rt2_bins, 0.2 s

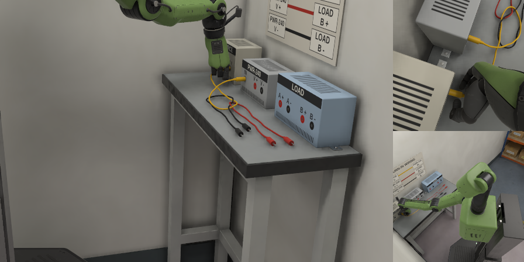R 694 -172 38, 59 41 -69, -43 -57 -70, 13, tips 17 27 106, 18 68 107, 7 43 74, -10 40 68. Base. Camera -629 -1200 460, 71 61 -36, 66 -75 4

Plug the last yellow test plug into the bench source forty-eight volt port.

0 125 126 132 127 129 129 222 128 128 128 128 127 128 128 128 128 128 129 129 128 128 128
